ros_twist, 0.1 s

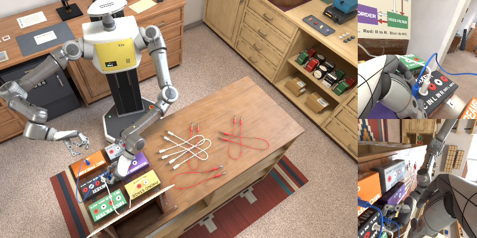R 673 -259 188, 74 38 -55, -46 89 0, 12, tips 17 31 122, 18 71 124, 7 47 80, -11 43 71. L 773 -189 57, -8 -77 -64, -99 15 -6, 12, tips 17 -31 122, 18 -70 123, 7 -47 79, -11 -43 68. Base. Camera 1316 11 1288, -53 17 -83, 29 96 2

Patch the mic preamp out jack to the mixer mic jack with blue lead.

right_twist: {linear: {x: 0.000, y: 0.002, z: 0.008}, angular: {x: 0.00, y: 0.00, z: 0.04}}
right_gripper: {position: 0.012}
right_thumb: {thumb_x: 0.000, thumb_y: 0.000, thumb_z: 0.000}
right_index: {index_x: 0.000, index_y: 0.000, index_z: 0.000}
right_middle: {middle_x: 0.000, middle_y: 0.000, middle_z: 0.000}
right_ring: {ring_x: 0.000, ring_y: 0.000, ring_z: 0.000}
left_twist: {linear: {x: -0.003, y: -0.006, z: 0.030}, angular: {x: 0.00, y: 0.00, z: 0.00}}
left_gripper: {position: 0.013}
left_thumb: {thumb_x: 0.002, thumb_y: -0.018, thumb_z: 0.003}
left_index: {index_x: -0.006, index_y: 0.011, index_z: 0.007}
left_middle: {middle_x: 0.000, middle_y: 0.000, middle_z: 0.000}
left_ring: {ring_x: 0.000, ring_y: 0.003, ring_z: 0.023}
cmd_vel: {linear: {x: 0.000, y: 0.000}, angular: {z: 0.00}}
